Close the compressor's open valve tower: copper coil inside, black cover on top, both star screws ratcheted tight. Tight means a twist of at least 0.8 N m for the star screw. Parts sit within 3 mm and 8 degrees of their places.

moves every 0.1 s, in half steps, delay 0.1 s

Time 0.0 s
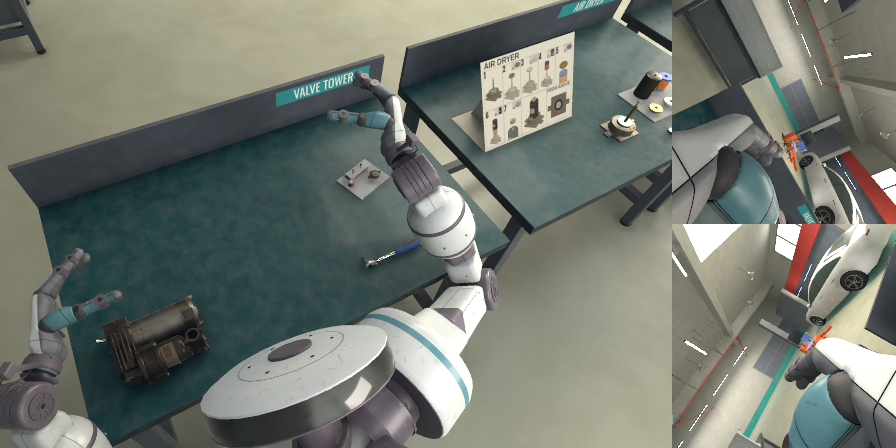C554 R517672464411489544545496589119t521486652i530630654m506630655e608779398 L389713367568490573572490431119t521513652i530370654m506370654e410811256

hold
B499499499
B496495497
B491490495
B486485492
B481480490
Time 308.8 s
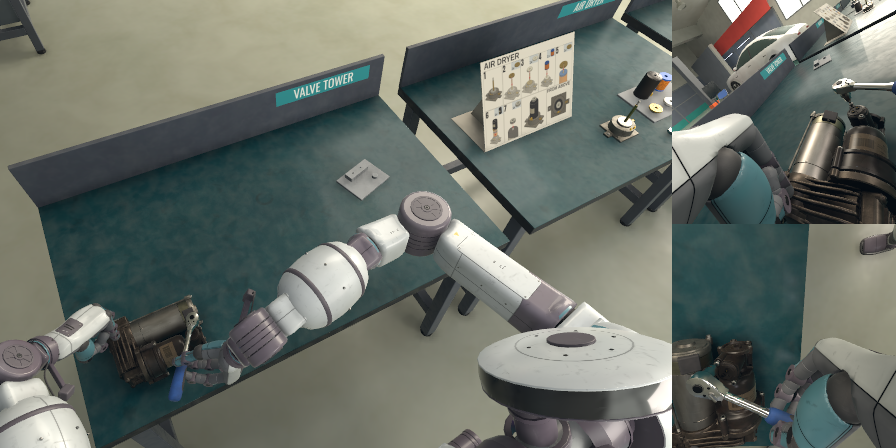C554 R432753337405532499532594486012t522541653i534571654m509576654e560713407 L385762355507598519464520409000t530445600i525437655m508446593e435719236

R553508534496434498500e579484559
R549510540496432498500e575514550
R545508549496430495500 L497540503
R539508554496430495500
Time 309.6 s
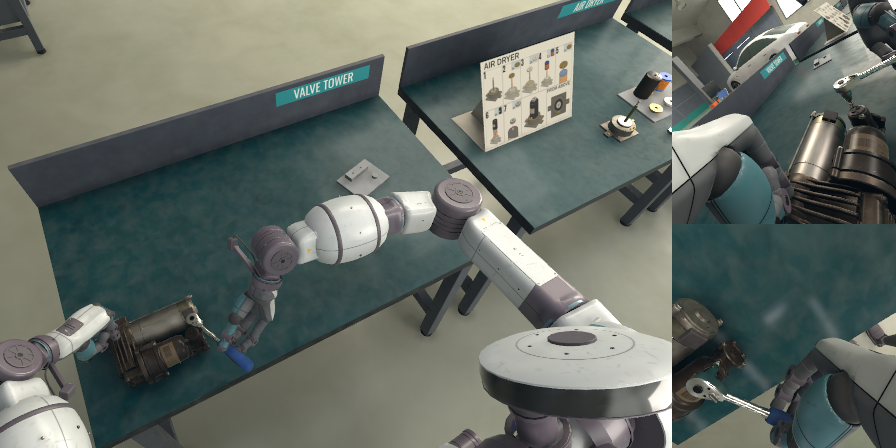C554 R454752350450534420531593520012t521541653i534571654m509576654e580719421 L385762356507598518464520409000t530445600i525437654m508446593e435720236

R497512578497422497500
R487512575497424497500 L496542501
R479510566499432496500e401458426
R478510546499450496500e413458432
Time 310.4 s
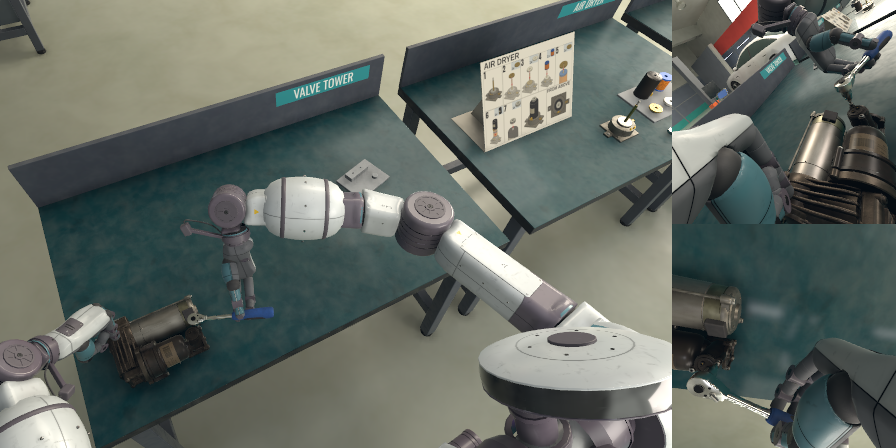C554 R458752367511533406513593534012t521541653i534571654m509576654e563715409 L385762356507598518464520409000t530445600i525437654m508446593e435719236

R491508432497578497500 Li499494501
R480508431497580497500 Li499494501
R472508435497580497500
R463510442497578497500e509460508 L496544501
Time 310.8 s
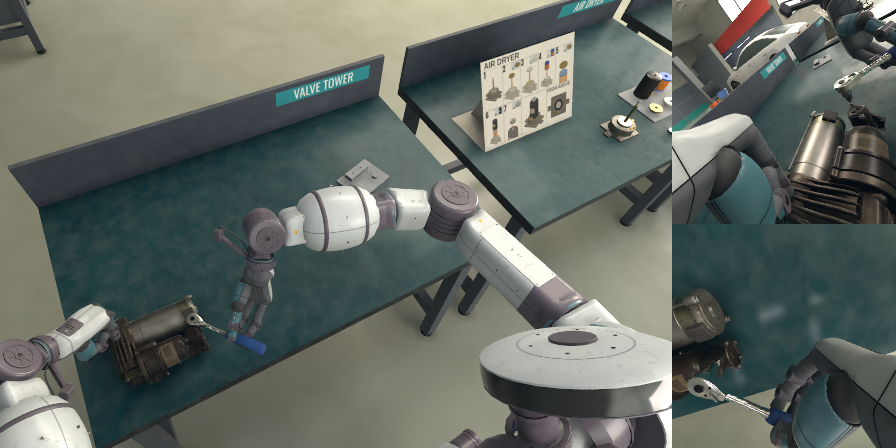C554 R456752353460533414528593523012t521541653i534571654m509576654e579718420 L385762355507598518464520409000t530445600i525437655m508446593e435719236

R458510449497572497500
R455510457497568497500
R450510464497566497500
R445510470497566497500
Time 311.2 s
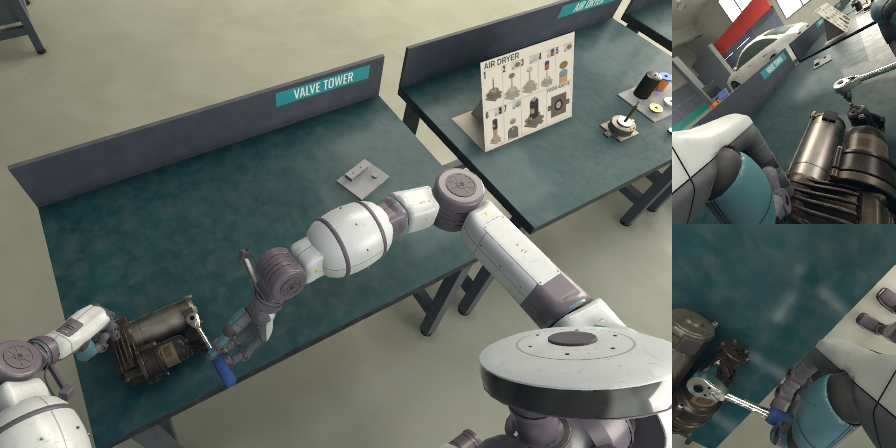C554 R447753342422532447535594505012t521541653i534571654m509576654e578708420 L385762355507598519464520409000t530445600i525437655m508446593e435720236

R441510476496566495500e431464451 Li499496501
R439510483496564495500e423480441
R443512490497560497500
R463510499497536497500
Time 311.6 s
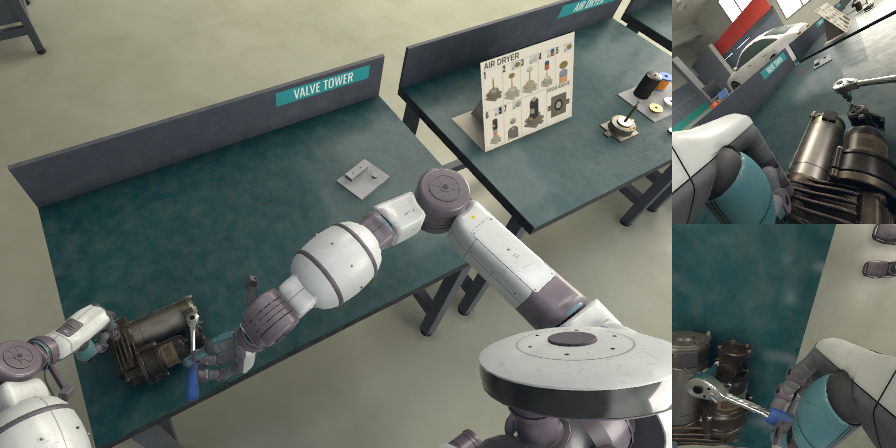C554 R435753337406532488533594489012t521541653i534571654m509576654e564699410 L385762355507598519464520409000t530445600i525436655m508446593e435720236

R502510509497494497500
R535508518496460498500e552506545 Li500497500
R550508526496442498500e574498559 L497542505i500498500
R549506535495436497500e574510556
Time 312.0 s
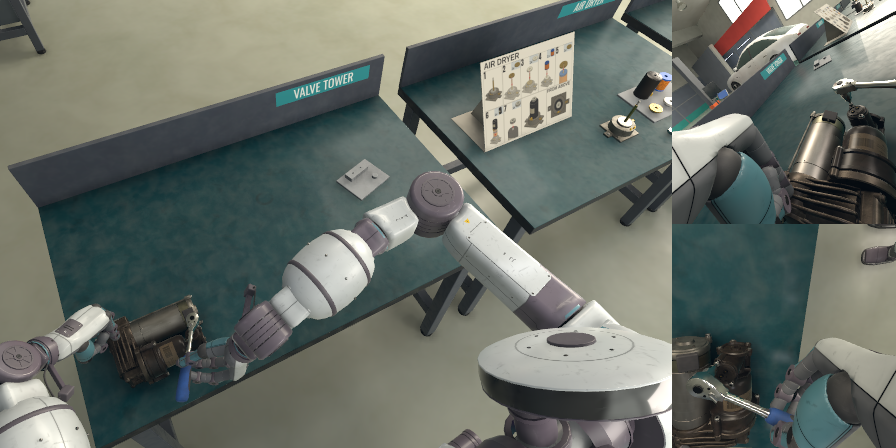C554 R435753337406532490533594489012t521541653i534571654m509576654e564697409 L385762355507598519464520409000t530445600i525436655m508446593e435720236

R544508539495436497500
R541512544496436498500
R537510552497434497500 L497542503
R533510559497432497500
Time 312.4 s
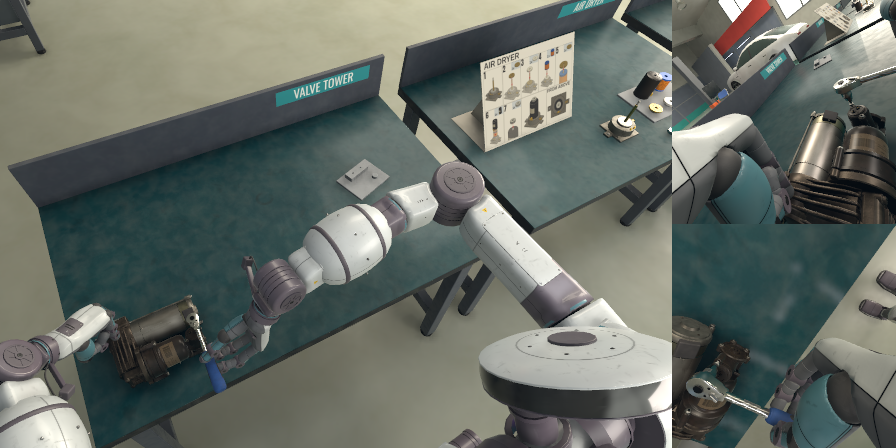C554 R446753341421533448536593505012t521541653i534571654m509576654e578703419 L385762356507598518464520409000t530445600i525437654m508446593e435720236

R526510564497430497500
R519512570497426497500
R510510575497424497500
R499510578496424495500
